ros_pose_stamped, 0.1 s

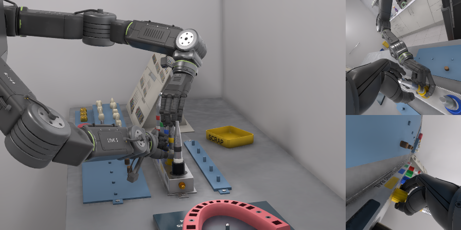R 544 -66 55, 89 22 -41, -23 97 1, 20, tips 13 21 104, 22 55 106, 7 52 105, -9 35 47, -18 35 43. L 542 -72 151, 0 0 -100, 58 81 0, 47, tips 13 -9 104, 18 -69 106, 3 -69 105, -11 -69 102, -23 -71 91. Base. Camera 330 -1433 514, 15 96 -25, 99 -16 -3
right_pose: {position: {x: 0.5444, y: -0.0661, z: 0.0551}, orientation: {x: -0.095, y: 0.834, z: 0.069, w: 0.539}}
right_gripper: {position: 0.0200}
right_thumb: {thumb_x: 0.0129, thumb_y: 0.0212, thumb_z: 0.1040}
right_index: {index_x: 0.0220, index_y: 0.0552, index_z: 0.1057}
right_middle: {middle_x: 0.0069, middle_y: 0.0524, middle_z: 0.1047}
right_ring: {ring_x: -0.0088, ring_y: 0.0353, ring_z: 0.0468}
right_little: {little_x: -0.0184, little_y: 0.0352, little_z: 0.0428}
left_pose: {position: {x: 0.5419, y: -0.0718, z: 0.1510}, orientation: {x: 0.307, y: 0.952, z: -0.001, w: 0.001}}
left_gripper: {position: 0.0470}
left_thumb: {thumb_x: 0.0125, thumb_y: -0.0095, thumb_z: 0.1043}
left_index: {index_x: 0.0181, index_y: -0.0689, index_z: 0.1056}
left_middle: {middle_x: 0.0030, middle_y: -0.0693, middle_z: 0.1052}
left_ring: {ring_x: -0.0106, ring_y: -0.0694, ring_z: 0.1022}
left_little: {little_x: -0.0231, little_y: -0.0714, little_z: 0.0914}
base: {forward: 0.0000, left: 0.0000, turn_left: 0.000}

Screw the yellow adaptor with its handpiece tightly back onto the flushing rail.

right_pose: {position: {x: 0.5422, y: -0.0688, z: 0.0553}, orientation: {x: -0.011, y: 0.840, z: 0.010, w: 0.543}}
right_gripper: {position: 0.0043}
right_thumb: {thumb_x: 0.0201, thumb_y: 0.0632, thumb_z: 0.0810}
right_index: {index_x: 0.0160, index_y: 0.0297, index_z: 0.0944}
right_middle: {middle_x: 0.0038, middle_y: 0.0342, middle_z: 0.0949}
right_ring: {ring_x: -0.0088, ring_y: 0.0362, ring_z: 0.0468}
right_little: {little_x: -0.0179, little_y: 0.0347, little_z: 0.0431}
left_pose: {position: {x: 0.5414, y: -0.0708, z: 0.1884}, orientation: {x: 0.252, y: 0.968, z: -0.001, w: 0.000}}
left_gripper: {position: 0.0474}
left_thumb: {thumb_x: 0.0124, thumb_y: -0.0096, thumb_z: 0.1044}
left_index: {index_x: 0.0181, index_y: -0.0688, index_z: 0.1057}
left_middle: {middle_x: 0.0029, middle_y: -0.0692, middle_z: 0.1054}
left_ring: {ring_x: -0.0105, ring_y: -0.0692, ring_z: 0.1021}
left_little: {little_x: -0.0235, little_y: -0.0707, little_z: 0.0917}
base: {forward: 0.0000, left: 0.0001, turn_left: 0.000}
